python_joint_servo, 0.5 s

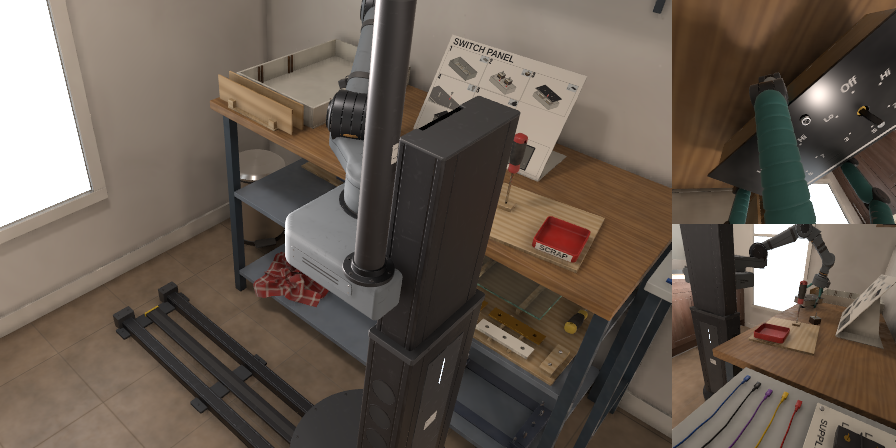R joints 30 30 53 85 -1 62 25, 442 -386 881, 11 24 -97, -92 38 -1, 128. Torso joints 790. Base. Camera -528 802 1745, 52 -60 -60, -73 -68 5
arm.servo_j([0.527, 0.528, 0.919, 1.475, -0.026, 1.078, 0.436])
arm.gripper.move(0.128)
torso.move(0.790)
base.move(0.000, 0.000, 0.000)

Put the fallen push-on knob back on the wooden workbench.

arm.servo_j([0.603, 0.474, 0.785, 1.416, -0.131, 1.321, 0.386])
